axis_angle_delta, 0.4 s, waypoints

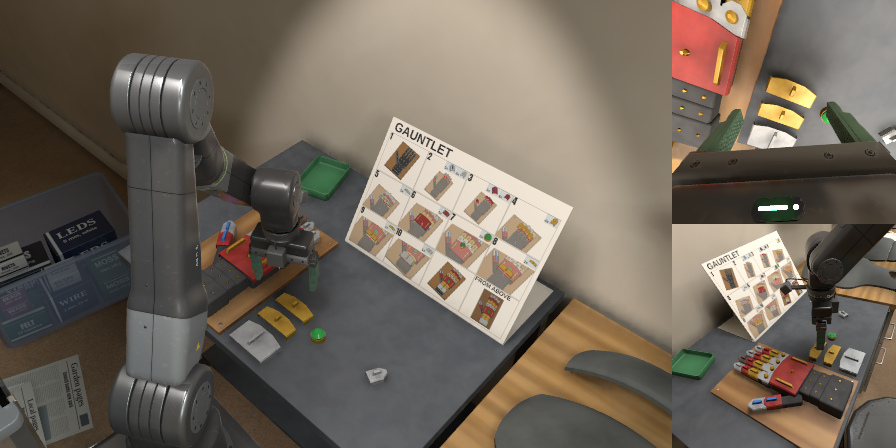R 410 155 82, 0 -1 -100, 52 -86 1, 102. Base. Camera -113 -556 1057, 49 53 -69, 73 -68 0

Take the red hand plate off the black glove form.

position: 0.6 10.9 3.0; rotation: 0.02 0.01 -1.00 17.9
base: 0.0 0.0 0.0
